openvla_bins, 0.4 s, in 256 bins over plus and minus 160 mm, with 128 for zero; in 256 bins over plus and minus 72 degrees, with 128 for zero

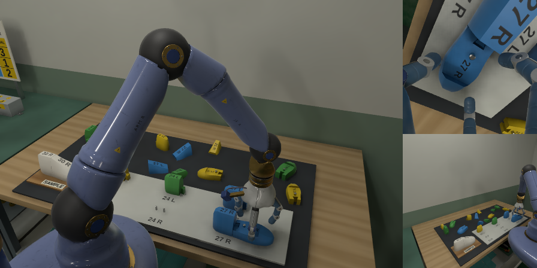R 148 247 889, -1 85 52, 30 -49 82, 84, tips 0 -50 147, 43 25 146, -43 25 146. Base. Camera 731, 0 -85 -52

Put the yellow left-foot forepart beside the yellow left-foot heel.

166 84 151 128 140 134 136 128 131 127 125 127 128 131 127 128 128 128 128
